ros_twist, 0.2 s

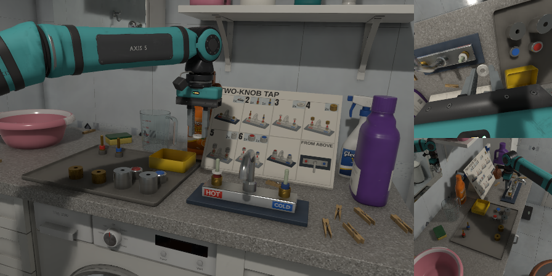R 675 -277 175, 0 -1 -100, -9 100 -1, 26. Camera -70 -622 381, 89 38 -26, 40 -91 4

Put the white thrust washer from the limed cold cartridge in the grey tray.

twist: {linear: {x: -0.009, y: 0.276, z: -0.062}, angular: {x: 0.00, y: 0.00, z: 0.00}}
gripper: {position: 0.018}
